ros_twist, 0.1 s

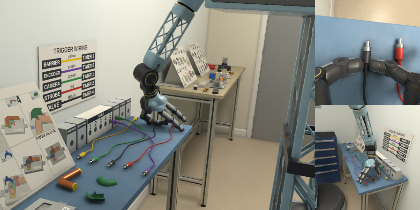R 471 -521 869, -12 -46 -88, -99 2 12, 8, tips 0 -19 157, 30 114 165, 0 13 160, -30 114 165. Camera 48 921 1350, 28 -93 -25, -95 -30 6

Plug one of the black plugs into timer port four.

twist: {linear: {x: -0.002, y: 0.002, z: 0.051}, angular: {x: 0.00, y: 0.00, z: 0.00}}
gripper: {position: 0.000}
thumb: {thumb_x: 0.000, thumb_y: 0.000, thumb_z: 0.000}
index: {index_x: 0.000, index_y: -0.019, index_z: 0.013}
middle: {middle_x: 0.000, middle_y: 0.003, middle_z: 0.010}
ring: {ring_x: 0.000, ring_y: -0.019, ring_z: 0.008}
